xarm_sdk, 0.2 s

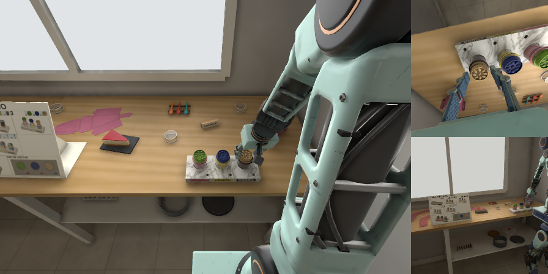R 433 -22 966, 30 3 -95, -8 100 0, 60. Base. Camera -1 135 1534, 67 0 -74, 0 -100 0
arm.set_servo_cartesian([432.7, -22.1, 965.6, 179.9, 17.5, -175.4])
arm.set_gripper_position(368)
base.move(0.0, 0.0, 0.0)

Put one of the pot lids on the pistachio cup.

arm.set_servo_cartesian([430.7, -18.1, 988.6, 179.9, 17.5, -174.4])
